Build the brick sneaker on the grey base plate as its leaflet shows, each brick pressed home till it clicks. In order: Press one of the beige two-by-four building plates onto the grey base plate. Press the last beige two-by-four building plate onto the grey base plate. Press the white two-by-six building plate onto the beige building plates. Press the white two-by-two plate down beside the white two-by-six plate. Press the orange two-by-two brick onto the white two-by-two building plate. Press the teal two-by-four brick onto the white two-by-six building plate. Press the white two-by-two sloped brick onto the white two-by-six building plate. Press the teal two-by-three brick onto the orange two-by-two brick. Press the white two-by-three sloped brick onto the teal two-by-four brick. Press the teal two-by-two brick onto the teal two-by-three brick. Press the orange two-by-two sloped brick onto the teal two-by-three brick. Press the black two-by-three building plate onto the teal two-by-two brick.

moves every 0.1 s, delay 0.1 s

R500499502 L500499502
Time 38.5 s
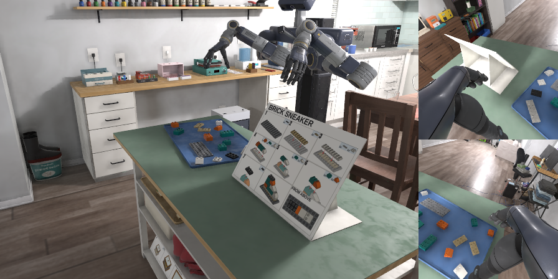C521 R511566681506594466411489455096t515488623i521606624m504606625r487607622l472604602e592554685 L577564589462593499508505600096t515512623i521394624m504394625r487393622l472396602e659563597

B501503501
R501500501 B505510503
B510520505
B515531507
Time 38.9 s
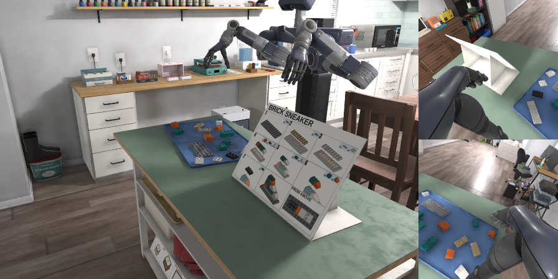C521 R511565679506594466411489455096t515488623i521606624m504606625r487607622l472604602e593554683 L578563587462593498507505600096t515512623i521394624m504394625r487393622l472396602e660563595

B519540509
B522547511
L502500499 B524552513
B525555514
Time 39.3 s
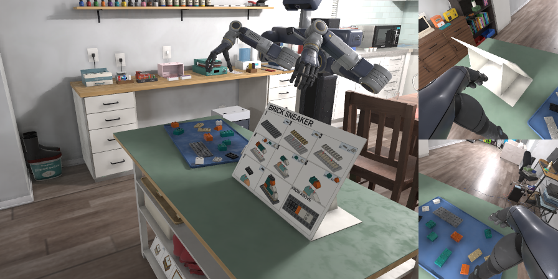C521 R514566653507594466413490452096t515488623i521606624m504606625r487607622l472604602e595554663 L584564564462593497504505600096t515512623i521394624m504394625r487393622l472396602e664563577

B526556514
L501499502 B527556514
B526555513
B523551512
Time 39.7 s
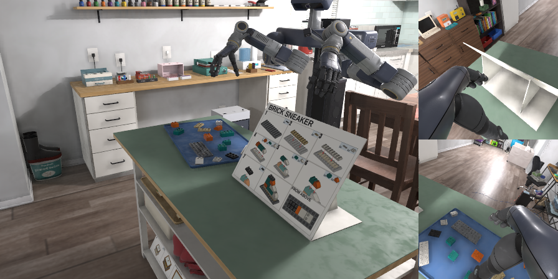C521 R520566621509594467415489448096t515488623i521606624m504606625r487607622l472604602e600554635 L593564534462593496500504600096t515512623i521394624m504394625r487393622l472396602e673563552

R500499503 B521544511
B518536509
B513528507
B508519505
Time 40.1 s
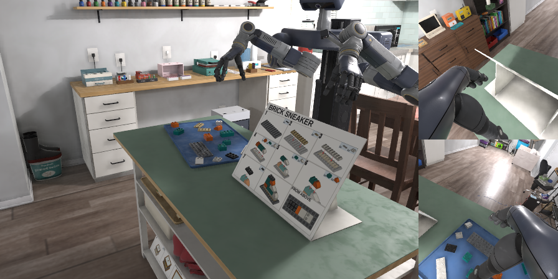C521 R525566597510594467417490446096t515488623i521606624m504606625r487607622l472604602e604553612 L601564513463593495497504600096t515512623i521394624m504394625r487393622l472396602e681563531

B504508502
hold
B500500500
B501502500
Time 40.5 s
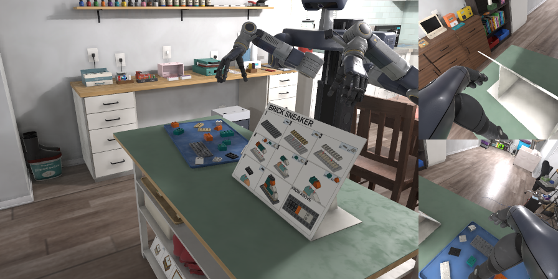C521 R526565594510594467417489445096t515488623i521606624m504606625r487607622l472604602e606553606 L602564510463593494496505600096t515512623i521394624m504394625r487393622l472396602e682563526

B502503501
B502504501
B502505501
B502505501
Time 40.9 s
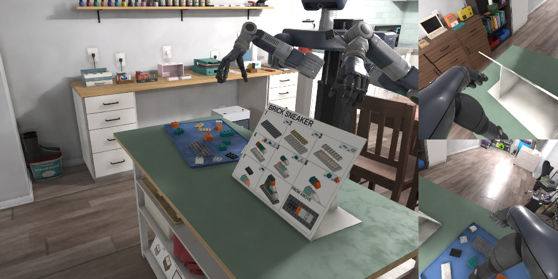C521 R526566591510594467417490445096t515488623i521606624m504606625r487607622l472604602e606554605 L603564507463593494496504600096t515512623i521394624m504394625r487393622l472396602e683563525

B503505502
B503506502
B503507501
B503508501
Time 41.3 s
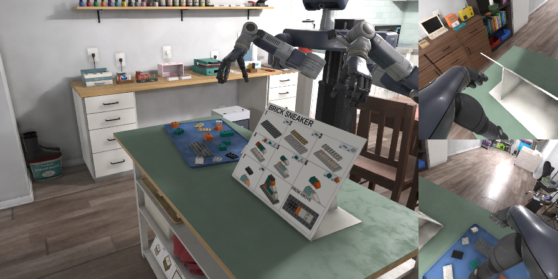C521 R527566588510594467417490445096t515488623i521606624m504606625r487607622l472604602e607554602 L604564505463593494495505600096t515512623i521394624m504394625r487393622l472396602e684563523

B504508502
B504508503
B504509502
B505509502
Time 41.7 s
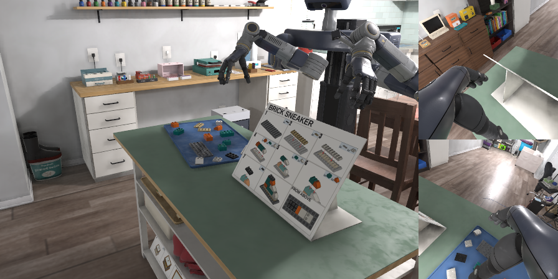C521 R528566583510594467418490444096t515488623i521606624m504606625r487607622l472604602e608554598 L606564501463593494494504600096t515512623i521394624m504394625r487393622l472396602e686563519

B505509502
B504509503
B504510502
B505510502
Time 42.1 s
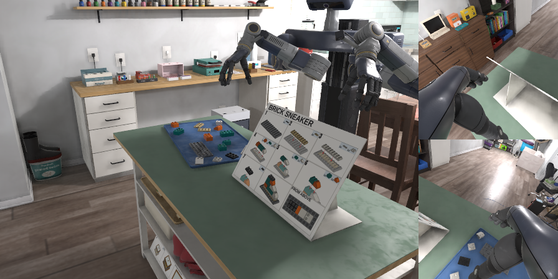C521 R529566578511594467418490444096t515488623i521606624m504606625r487607622l472604602e609554593 L608564496463593494494504600096t515512623i521394624m504394625r487393622l472396602e687563515

B505510502
B504509503
B504509502
B504509502
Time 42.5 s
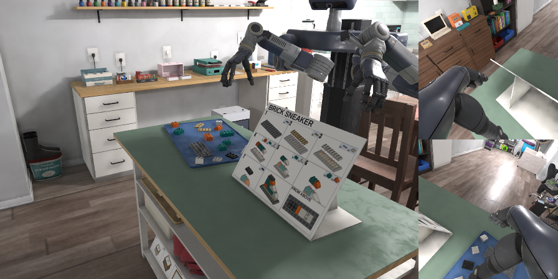C521 R531566573511594467418490443096t515488623i521606624m504606625r487607622l472604602e611554588 L610564491463593493493504600096t515512623i521394624m504394625r487393622l472396602e689563511

B504508502
B504508502
B504508502
B504507502
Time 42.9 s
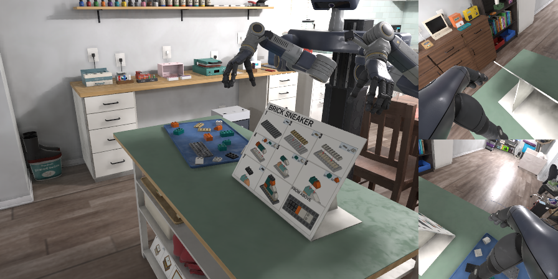C521 R532565568511594467419490443096t515488623i521606624m504606625r487607622l472604602e612554584 L611564487463593493493505600096t515512623i521394624m504394625r487393622l472396602e691563507

B503506502
B503506501
B502505501
B502504501
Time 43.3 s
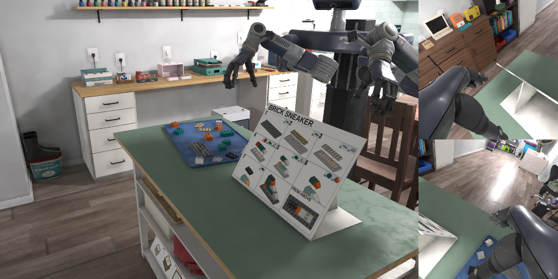C521 R533565565511594467419490442096t515488623i521606624m504606625r487607622l472604602e613554581 L613564484463593493492505600096t515512623i521394624m504394625r487393622l472396602e692563504

B502503501
B501503501
hold
B501501500
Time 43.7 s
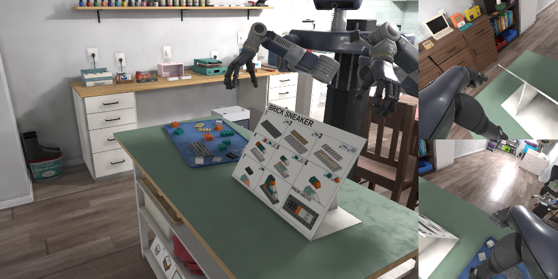C521 R533566563511594467419490442096t515488623i521606624m504606625r487607622l472604602e613554579 L613564482463593493492505600096t515512623i521394624m504394625r487393622l472396602e693563503

hold
hold
hold
hold
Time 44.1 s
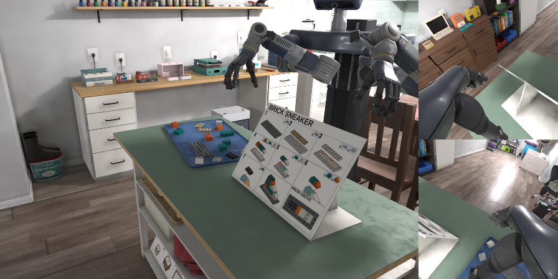C521 R533566562511594467419490442096t515488623i521606624m504606625r487607622l472604602e613554579 L613564482463593493492505600096t515512623i521394624m504394625r487393622l472396602e693563502

hold
hold
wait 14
Rm500497500
Ri498500500m500480498r500487501l500497502
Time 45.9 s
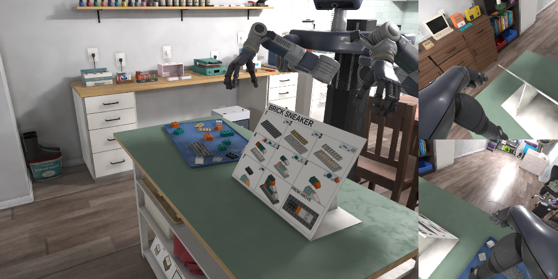C521 R533566562511594467419490442096t515488623i521606624m504606625r487607622l472604602e613554579 L613564482463593493492505600096t515512623i521394624m504394625r487393622l472396602e693563502

Ri496500500m500453483r500460494l502476507
Ri495500500m502445459r502439468l506444494
Rm503462454r503450451l507440465
Ri498500500m502485468r502476457l504463454
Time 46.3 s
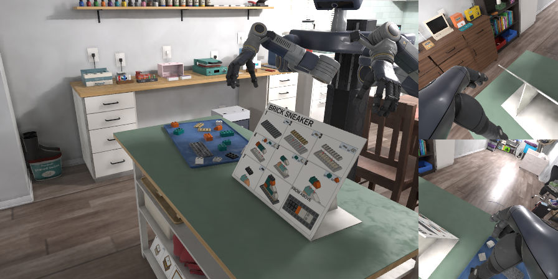C521 R533566562511594467419490442079t515488623i517606624m504558607r487563613l474575609e613554579 L613564482463593493492505600096t515512623i521394624m504394625r487393622l472396602e693563502

Rr501495479l501492468
Rl500501486
Rt500501500i500498500m500500499r500501495l501501494
R499500505499506501500t500510501i500490501r500501495
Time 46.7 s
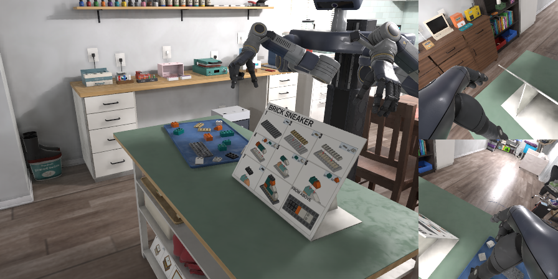C521 R533565562511594467419490442072t515488623i515605624m506543575r490539571l478539563e613554579 L613564482463593493492505600096t515512623i521394624m504394625r487393622l472396602e693563502

R498500510497514503500t500513501i500487501
R494501521495522505500t500514499i500485494
R489502533494529506500t500512493i500486487
R485504540494533505500t500513486i500487484e516531509
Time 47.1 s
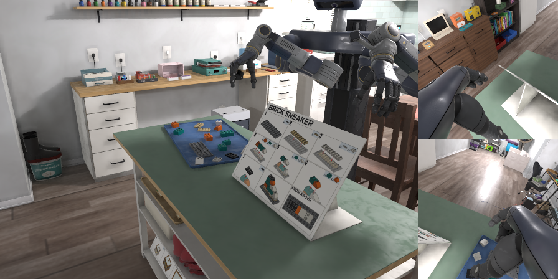C521 R531566567500593462410484460051t515501624i516590624m506543574r490540566l479539559e618560580 L613564482463593493492504600096t515512623i521394624m504394625r487393622l472396602e693563502

R483506543495534504500t501511485i501490489e511529509
R481508545496534502500t501511489i500497495e503526507
R480510546497535500500t500505495i500497499
R479513548498536497500t500504498
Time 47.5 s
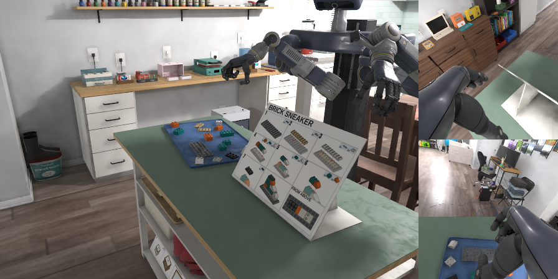C521 R523568585475589462403477510028t516516608i516576608m506543574r490540566l479539559e622572584 L613564482463593493492505600096t515512623i521394624m504394625r487393622l472396602e693563502

R477516549499536495500t500506498i501494498m500500498r500500499l500500499
R476519549500535493500t500501500i500499500m500500499r500501500l500500501
R477521548501533492500t500505499i501493498m500500499r500500498l500500499e464502492
R477524548501533490500t500497501i500500501m500500501r500500501l500500501e460498491
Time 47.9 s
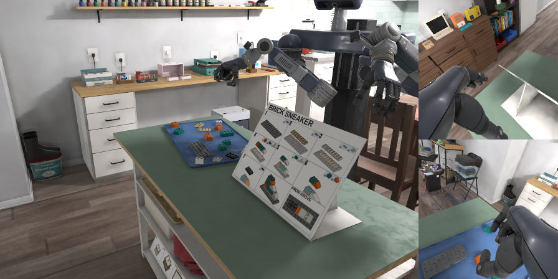C521 R513575606464590477421484560020t516522606i517572607m506543573r490540566l479539559e612578582 L613564482463593493492505600096t515512623i521394624m504394625r487393622l472396602e693563502

R477528548501533488500t501498500i500502500
R477533545500531487500t500498500i499504501r500500501
R479537542500529487500
R481541539500527487500e450501506
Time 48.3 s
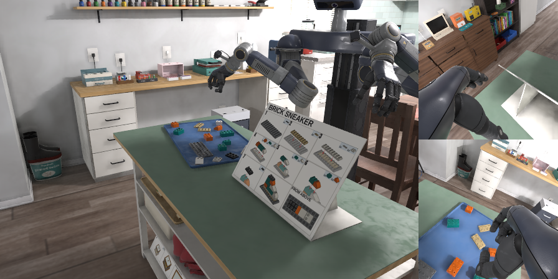C521 R503588627473596494457494590022t517521606i517573607m506543574r490540566l479539560e592578580 L613564482463593493492505600096t515512623i521394624m504394625r487393622l472396602e693563502

R482545535500524487500e452502510
R485549530499521488500e458508514
R488552525499517490500e465513517
R490554519500513493500e476516516
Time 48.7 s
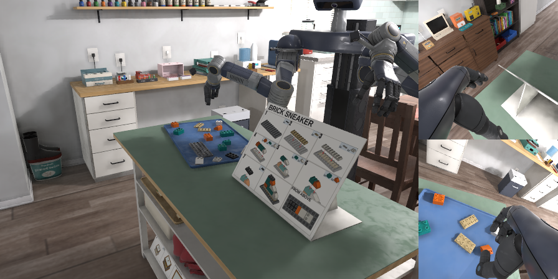C521 R496608643492600500493499600022t516521606i516573608m506543574r490540566l479539560e571579584 L613564482463593493492505600096t515512623i521394624m504394625r487393622l472396602e693563502

R494556514500509496500e486520515
R497549508499504498500e495519512
R499536504e500515508
R500521502e502509504
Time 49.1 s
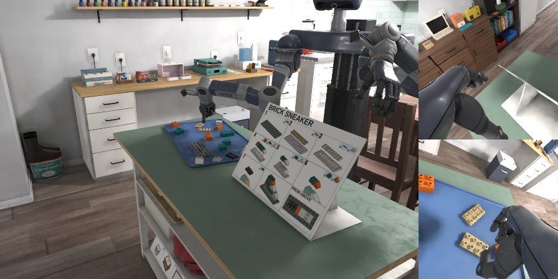C521 R493632649500600500508500600022t516521606i516573608m506543574r490540566l479539560e563587591 L613564482463593493492505600096t515512623i521394624m504394625r487393622l472396602e693563502

hold
hold
hold
hold
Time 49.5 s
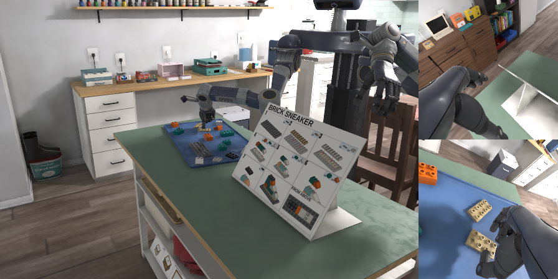C521 R493637649500600500508500600022t516521606i516573608m506543574r490540566l479539560e564590592 L613564482463593493492505600096t515512623i521394624m504394625r487393622l472396602e693563502

hold
hold
R500499502
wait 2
R501506500
R501511500
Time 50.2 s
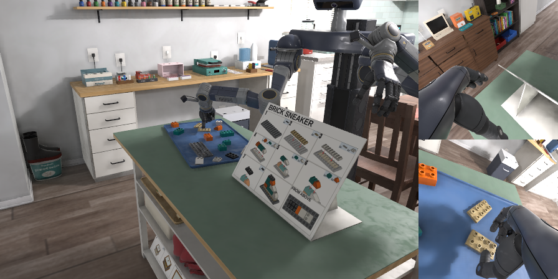C521 R493637649500600500507500600022t516521606i516573608m506543574r490540566l479539560e564590592 L613564482463593493492505600096t515512623i521394624m504394625r487393622l472396602e693563502

R501511500
R500509501
R500505501
hold
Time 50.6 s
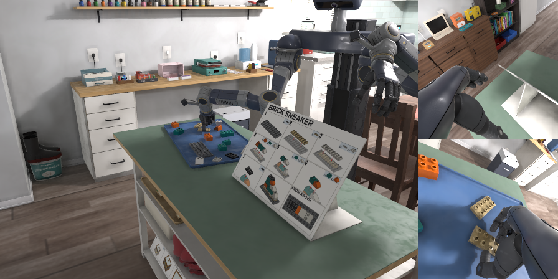C521 R493642649500600500507500600022t516521606i516573608m506543574r490540566l479539560e565592592 L613564482463593493492505600096t515512623i521394624m504394625r487393622l472396602e693563502

hold
Rt501504500i501496500
Rt501512500i501488500
Ri501488500
Rt500507500i500498500
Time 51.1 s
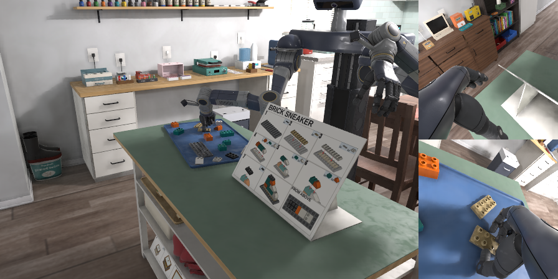C521 R493642649500600500507500600015t517526606i517568608m506543574r490540566l479539560e565592593 L613564482463593493492505600096t515512623i521394624m504394625r487393622l472396602e693563502

Rt500500498i501497497m500500499r500500499l500500499
Rt500503496i501493495m500500497r500500497l501500497
R500499500t501505496i502489495
R500488496500496502500t501507497i501491497m500500497r500500497l501501497
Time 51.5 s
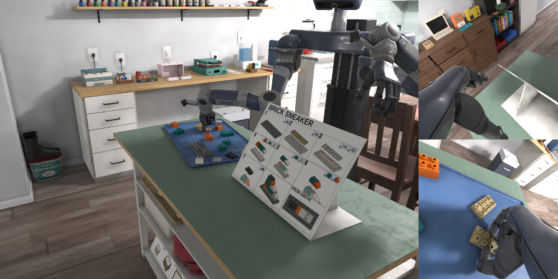C521 R493642649500600500508500600016t517525606i517567607m506543573r490540565l479539559e565592593 L613564482463593493492505600096t515512623i521394624m504394625r487393622l472396602e693563502

R500478490500491505500t501509497i502490497m500500497r500500497l501500497
R500477481500482510500m500500497r500500497l500500498e533501488
R500481474500473514500i502490496m500500497r500500497l500500498e548508489
R501485470502469515500e554516497
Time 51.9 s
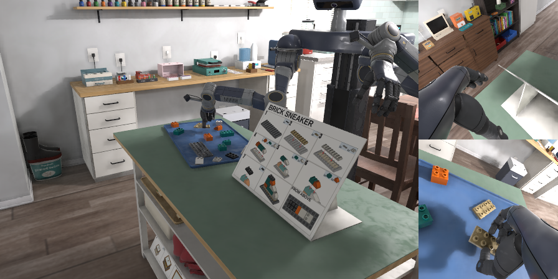C521 R492635644492600499492500600015t518525607i518567608m506544569r490540561l479539555e572592589 L613564482463593493492505600096t515512623i521394624m504394625r487393622l472396602e693563502

R500489469503468515500m500500497r500501497l500501498e551520505
R498492468504466513500
R497495467505465510500m500500497r500501498l500501498
R497497466506465506500
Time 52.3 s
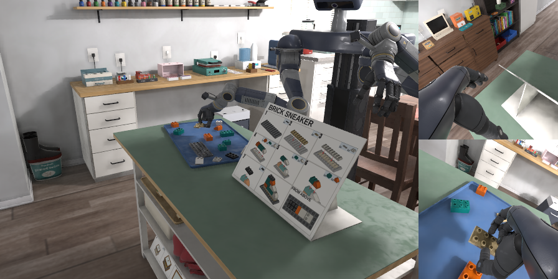C521 R491629629472596494446489584015t518525607i518567608m506544566r490541558l479540553e595600591 L613564482463593493492504600096t515512623i521394624m504394625r487393622l472396602e693563502

R497498466508466503500m500501498r499501498l500501499
R496500466509466500500
R495502467509466497500
R495505467509466493500r500502499
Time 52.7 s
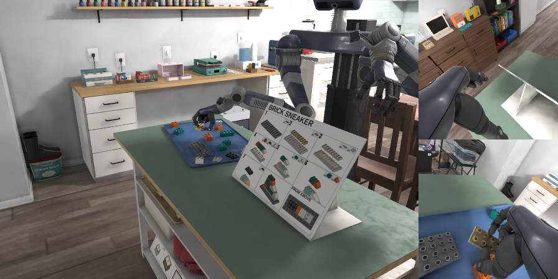C521 R490628614471595490413478543016t518525607i518567608m506544563r490542556l478541551e602609599 L613564482463593493492505600096t515512623i521394624m504394625r487393622l472396602e693563502

R495507467510466490500
R495510469510467488500
R495512472509470487500e467489491
R496515481506478490500
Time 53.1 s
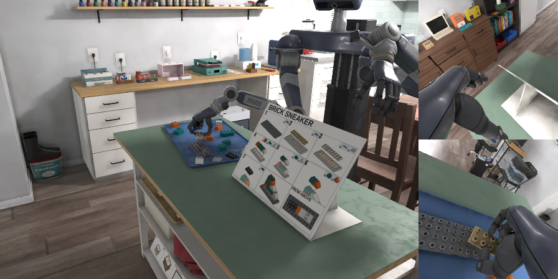C521 R488631599488599495401488491016t518525607i518567608m506545563r490543556l478542551e591611600 L613564482463593493492505600096t515512623i521394624m504394625r487393622l472396602e693563502

R498516489503487494500
R500511496501495497500
hold
hold
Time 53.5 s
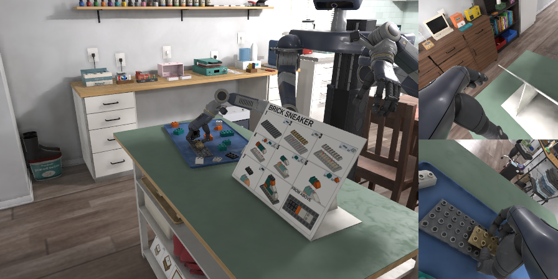C521 R487638592500600500405500468016t518525607i518567608m506545563r490543556l478542551e585609599 L613564482463593493492505600096t515512623i521394624m504394625r487393622l472396602e693563502

hold
R499501502495500498500
R498502503491500495500
R498502503493500496500
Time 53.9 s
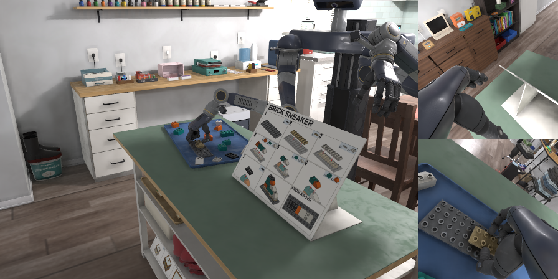C521 R487638592502600495405500469016t518525607i518567608m506545563r490543556l478542551e584608599 L613564482463593493492505600096t515512623i521394624m504394625r487393622l472396602e693563502

R500501502
R501501501
hold
hold
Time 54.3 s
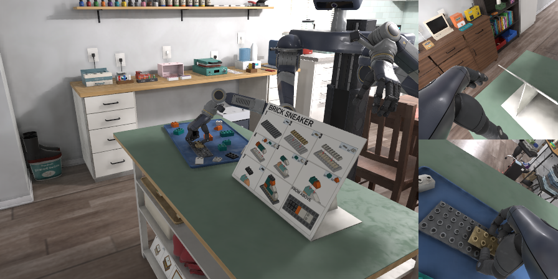C521 R487639593504600491405501468016t518525607i518567608m506545563r490543556l478542551e582608599 L613564482463593493492505600096t515512623i521394624m504394625r487393622l472396602e693563502

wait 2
R500500501
R500502501
R500503501
R501504502
R501505502
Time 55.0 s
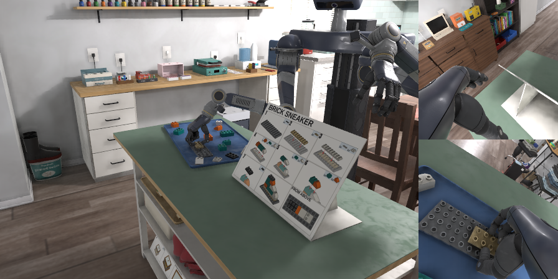C521 R487639592504600491405501469016t518525607i518567608m506545563r490543556l478542551e582608599 L613564482463593493492505600096t515512623i521394624m504394625r487393622l472396602e693563502

R501505502
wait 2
R500503502t500505498i501495498
R500500501501500499500t500500501i500499500
R500495501505500502500t500498500i500501500
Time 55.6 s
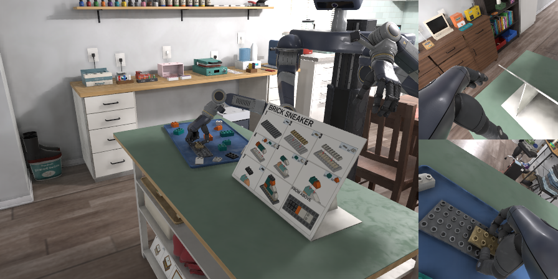C521 R487639593504600491405501469016t518525607i518567608m506545563r490543556l478542551e582608599 L613564482463593493492505600096t515512623i521394624m504394625r487393622l472396602e693563502

R501491501508500505500t499497500i499503500
R501492500506500504500t499496499i499504500
Rt499498500i499504500m500499505r500498504l500499502
Rm500500506r500499503l501498505
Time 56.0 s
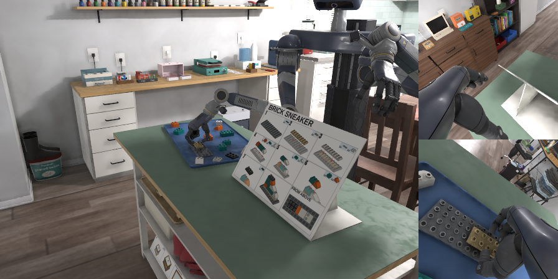C521 R487637593500600500405499469021t517522606i517570608m506544563r490543556l478542551e584609599 L613564482463593493492505600096t515512623i521394624m504394625r487393622l472396602e693563502

Rm500500507r500498507l500499504
Rm500500506r500499504
Rm500499505r500500504l500500502
Rt501509500i501492500r500499504l501499504
